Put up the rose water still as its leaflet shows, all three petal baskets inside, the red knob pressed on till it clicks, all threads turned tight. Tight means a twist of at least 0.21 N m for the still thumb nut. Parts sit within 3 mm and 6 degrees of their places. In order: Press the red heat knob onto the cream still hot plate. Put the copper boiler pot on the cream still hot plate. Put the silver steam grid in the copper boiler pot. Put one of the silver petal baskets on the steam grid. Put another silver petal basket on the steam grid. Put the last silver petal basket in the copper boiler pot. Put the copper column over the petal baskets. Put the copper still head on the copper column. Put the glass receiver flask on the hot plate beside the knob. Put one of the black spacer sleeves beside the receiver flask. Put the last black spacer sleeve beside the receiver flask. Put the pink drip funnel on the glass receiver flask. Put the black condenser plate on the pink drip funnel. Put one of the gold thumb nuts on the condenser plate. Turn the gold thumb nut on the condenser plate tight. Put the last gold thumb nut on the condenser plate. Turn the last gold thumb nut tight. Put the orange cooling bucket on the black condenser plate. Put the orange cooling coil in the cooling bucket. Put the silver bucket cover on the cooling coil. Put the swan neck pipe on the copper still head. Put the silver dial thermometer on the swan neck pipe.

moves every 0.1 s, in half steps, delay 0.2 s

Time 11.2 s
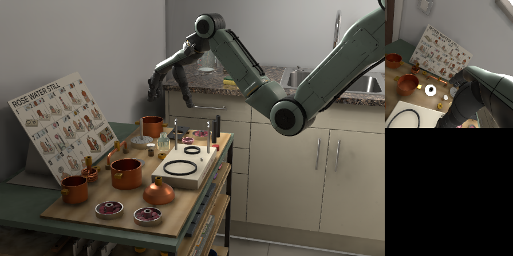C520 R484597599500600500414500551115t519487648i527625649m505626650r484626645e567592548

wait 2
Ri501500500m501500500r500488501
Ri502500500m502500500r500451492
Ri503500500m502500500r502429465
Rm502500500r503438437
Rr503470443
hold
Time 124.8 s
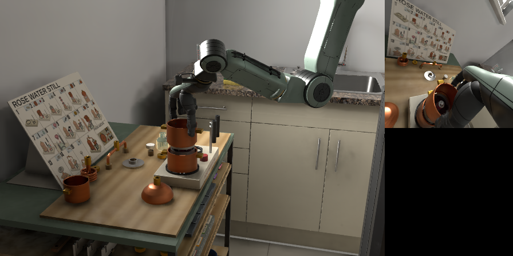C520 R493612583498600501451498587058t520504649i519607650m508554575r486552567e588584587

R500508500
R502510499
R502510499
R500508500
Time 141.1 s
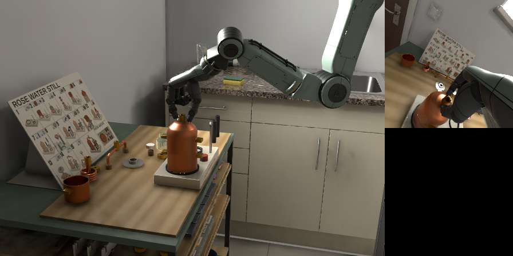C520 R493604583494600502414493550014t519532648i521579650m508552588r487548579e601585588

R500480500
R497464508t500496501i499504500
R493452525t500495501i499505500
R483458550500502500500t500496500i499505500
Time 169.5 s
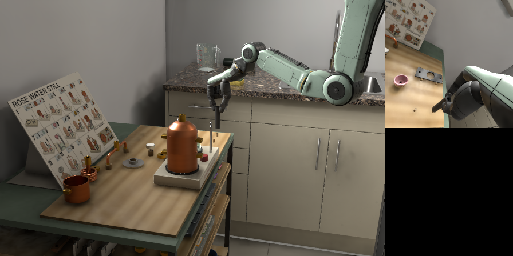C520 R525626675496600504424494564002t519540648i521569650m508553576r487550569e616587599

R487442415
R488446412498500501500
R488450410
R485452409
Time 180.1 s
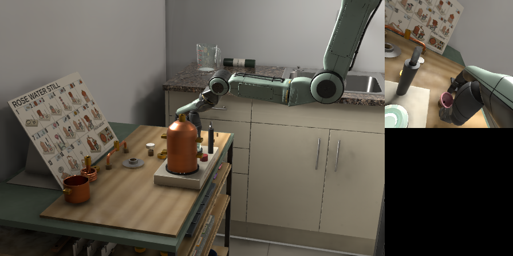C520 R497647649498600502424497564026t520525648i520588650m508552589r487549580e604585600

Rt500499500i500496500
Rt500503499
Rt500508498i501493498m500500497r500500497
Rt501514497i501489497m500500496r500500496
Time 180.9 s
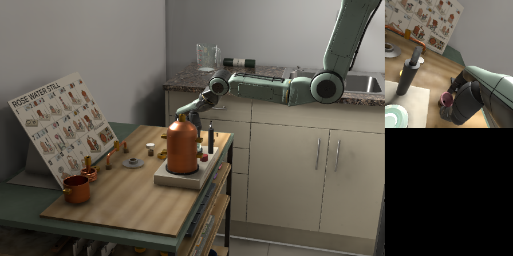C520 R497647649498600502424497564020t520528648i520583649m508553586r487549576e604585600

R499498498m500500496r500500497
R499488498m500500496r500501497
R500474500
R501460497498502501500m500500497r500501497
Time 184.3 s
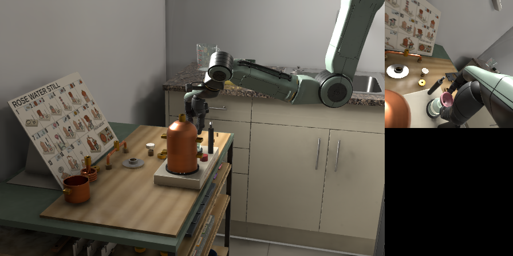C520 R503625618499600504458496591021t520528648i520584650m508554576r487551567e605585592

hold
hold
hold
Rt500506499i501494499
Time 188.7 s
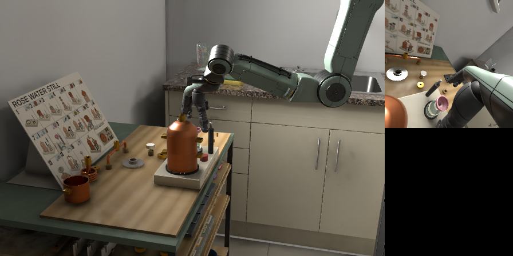C520 R503620618499600504458496591115t519487647i531625649m508625650r487548580e604585592

R478476563500476500500t500510499i500490499m500489500
R472496580499470498500t500509500i500490500m500489500
R469514588499466498500t500510500i500490500m500489500
R468528591498464501500t500511500i500490500m500489500
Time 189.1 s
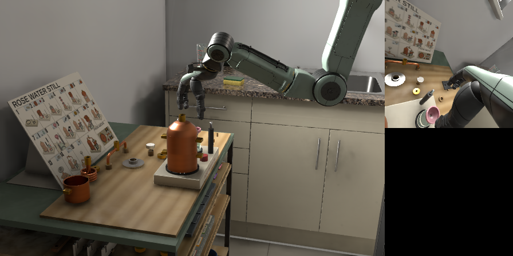C520 R500612626498600503448496585088t519505649i531612650m508613650r487548580e601585594

R469538588498466501500t500511500i500489500m500489500
R470542587500466500500t500510500i500489500m500489500
R470548585501466502500t500509500i500489500m500488500
R470552585501466502500t500508500i500489500m500488500
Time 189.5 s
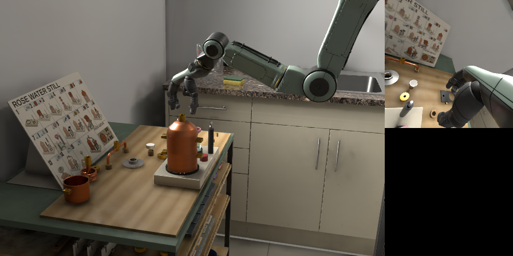C520 R493617645500600501427499568063t519517649i531599650m508599650r487549580e597583601

R471554583500468500500t500508500i500488500m500489500
R471554578498470501500t500509500i500488500m500489500
R475554571499472503500t500509500i500495500m500495500
R479550560501476502500t500503500i500495500m500495500
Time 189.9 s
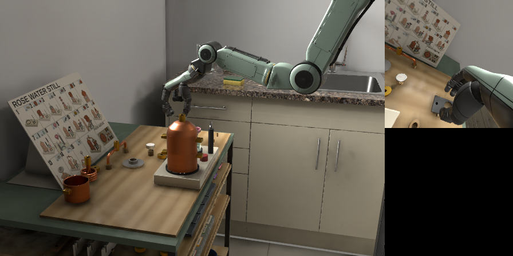C520 R486628664500600501412500547039t519527649i531585650m508585650r487549580e590580611

R484542545501482502500t500503500i500497500m500497500
R487534533500486500500i500498499m500498499
R493528520500492500500t501506499i499496499m500497499r500500498
R497520510501496502500t500502500i500499500m500499500r500500501
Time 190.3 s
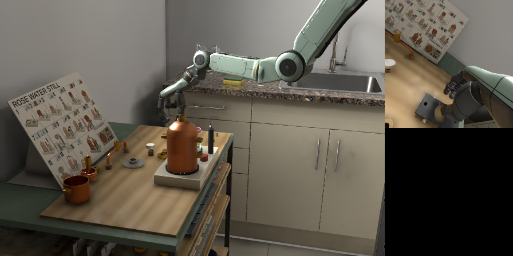C520 R482638676500600500405500532025t519534649i531578650m508578650r487549580e581573623

R500516504t500503499i500499500m500499500r500500499
R500510500t500499501i500501501m500500501r500500501
R500506500t500499500
R500504500
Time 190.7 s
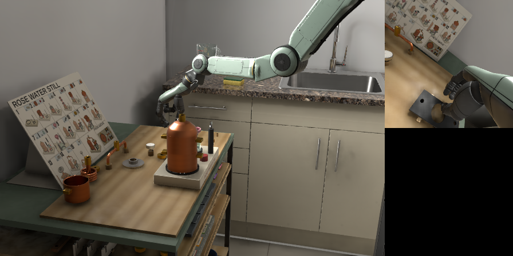C520 R481644681500600500404500526018t520537648i531575650m508575649r487548579e579570626

hold
hold
hold
R500508500
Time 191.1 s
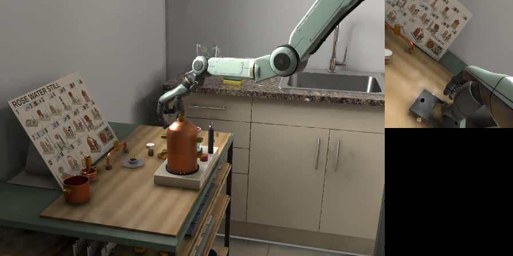C520 R481645681499600500404500526020t520537649i531576650m508575650r487549580e578570626

R500518500
R500524500
R500522500
R500518500
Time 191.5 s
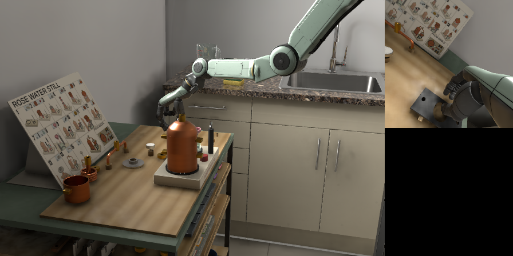C520 R481647681500600500404500526020t520536648i531576650m508575650r487549580e578570627

R499512498
R500506500502498499500
hold
R500500500500500500500
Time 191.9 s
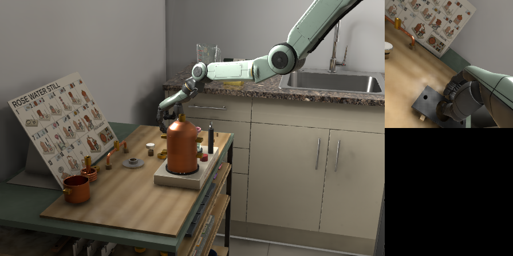C520 R480651681500600500403500526020t520536648i531576650m508575650r487549580e577569628

Rt500501500i500497499m500498499
Rt500504500i500494499m500494499
Ri500494500m500495500
Rt500504500m500496500
Rt500504500i500496500m500496500
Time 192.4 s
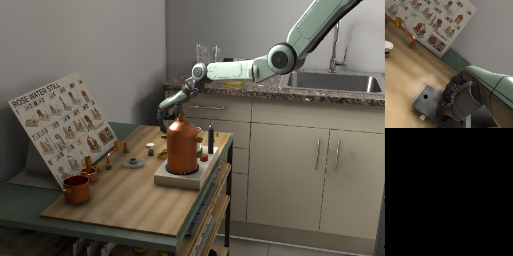C520 R481651681500600500403500526014t520538648i531572650m508572649r487549580e577569628

Rt500504500i500494500m500495500
Rt500504500
Rt500502500i500494500m500495500
Rt500503499i500498499m500499499
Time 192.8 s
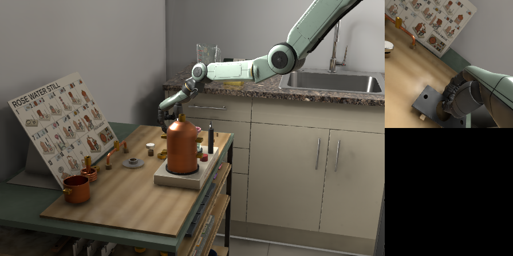C520 R481651681500600500403500526005t520542649i531567650m508567650r487549580e577569628

Rt501510497i499496498m500497498r500500497
Rt501516495i498495497m500495497r500500496
Rt501516495i498494497m500494497
Ri498492497m499493497r500500497
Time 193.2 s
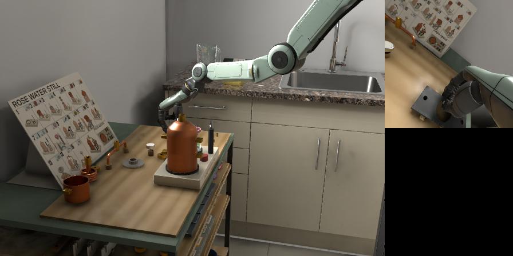C520 R481651681500600500403500526004t520542649i531565650m508566650r487549579e577569628

Rr500500497
Rt502515495r500500497
Rr500501497
Rr500501497
R502498499
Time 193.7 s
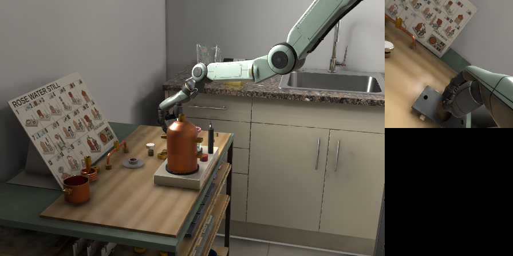C520 R481651681500600500403500526002t519544648i530565650m508566650r487549573e577569628

R501486497r500501497
R502472495500498500500
R505458481500488500500
R509448468500478500500r500501498
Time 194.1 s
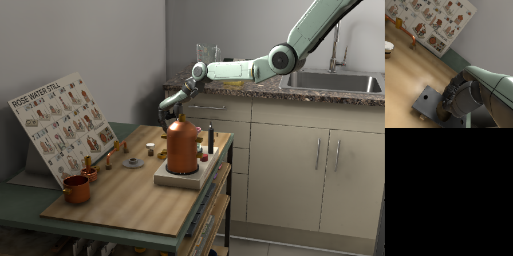C520 R481650681500600500403500526002t520544648i530565650m508566650r487550570e577570627

R513444456499470498500
R515446446499466498500
R516452444500464500500
R516456444498462501500
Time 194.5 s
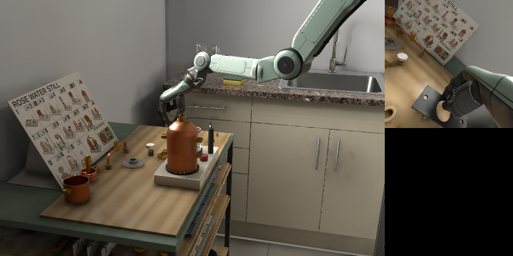C520 R483639674500600501401500511002t520544648i530565650m508566650r487551568e582573624

R517460441497462499500
R515462442497462499500
R515464442497462499500
R515466442499462498500
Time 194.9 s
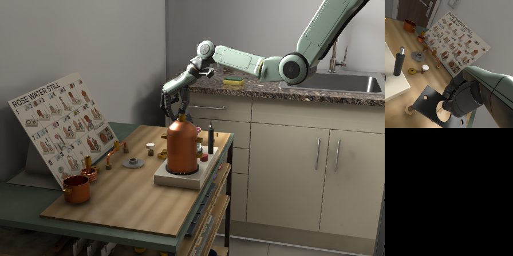C520 R486629662499600501401499484002t520544648i530565650m508566650r487551567e585576620

R517468441499462498500
R518470443497462499500
R516470444497462499500
R514470443499462498500
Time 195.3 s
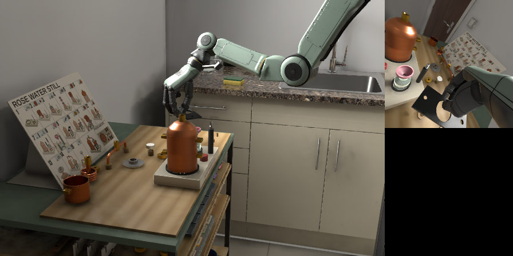C520 R490622649499600501410500457002t520544648i530565650m508566650r487551567e586577618

R515474442499462498500
R515474442497462499500
R516476444497464499500
R515478442498464501500
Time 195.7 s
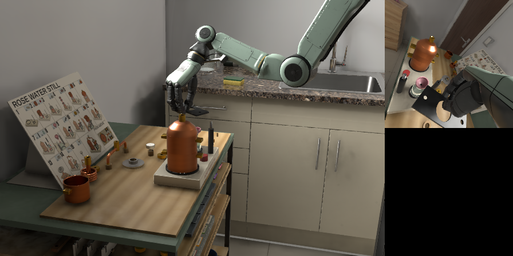C520 R494615637499600501426500433002t520544648i530565650m508566650r487551567e585577616

R515482442500462500500
R516486444499462498500
R514490449499466498500
R512496454497470499500
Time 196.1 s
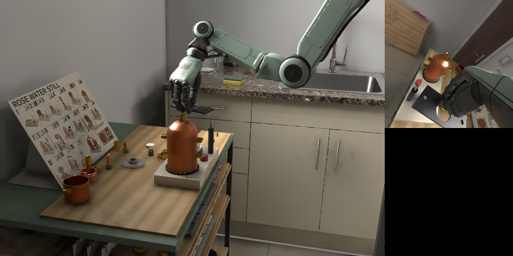C520 R497611624499600501447500415002t520544648i530565650m508566650r487551567e583576614

R511504463497476499500
R508510471499482498500
R505516481500488500500
R503516490500494500500
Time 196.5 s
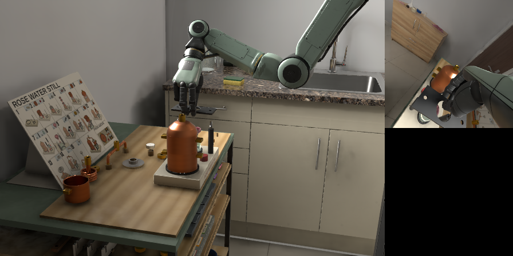C520 R500610614499600500468500405002t520544648i530565650m508566650r487551567e581576611

R501514497
R500510500
R500508500
R500504500
